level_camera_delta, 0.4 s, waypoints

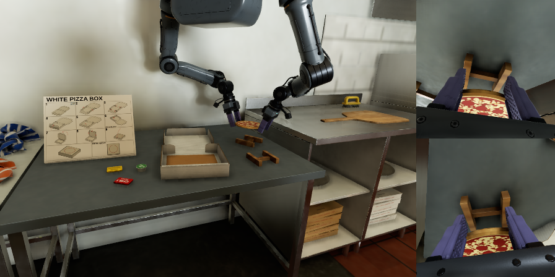R 298 364 1287, -30 93 22, -58 0 -81, 60. L 165 364 1383, 30 93 -22, 59 0 81, 60. Base. Camera 461, 1 31 95, 100 -2 0

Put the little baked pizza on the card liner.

R499500500500500500499 L500500500499499501499 B487494526
